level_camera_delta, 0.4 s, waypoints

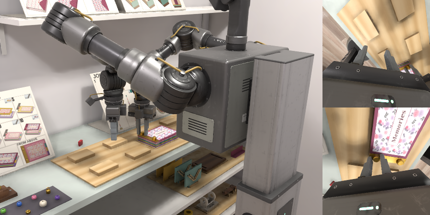R -73 591 1419, 1 100 0, 95 -1 -31, 23. L -166 515 1214, 0 100 0, -4 0 100, 50. Base. Camera 1466, 0 32 95, 100 -1 0

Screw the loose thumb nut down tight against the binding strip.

R500500500500395501500 L500500500 B500500500
